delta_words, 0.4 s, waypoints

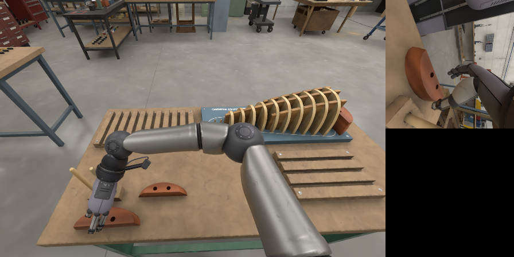R -250 464 134, -49 87 -6, 6 -4 -100, 71, tips 12 -2 105, 20 81 106, 5 81 106, -8 34 56. Base. Camera 540, 0 72 69, 100 0 0

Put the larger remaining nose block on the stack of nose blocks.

R left 1 down 55 ccw 1t500500500m500500500r500500499 B500500500
